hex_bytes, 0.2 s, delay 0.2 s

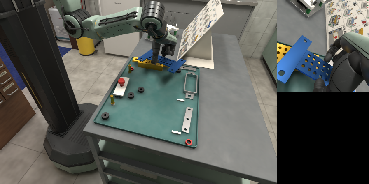R 108 415 673, 0 100 -1, 60 1 80, 29, tips 22 23 130, 23 89 131, 8 54 77, -14 52 68. Camera 1370, 1 68 74, 100 -1 0

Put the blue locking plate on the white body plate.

91095C7677FF8019CAE16800800800800800800800800800800800800
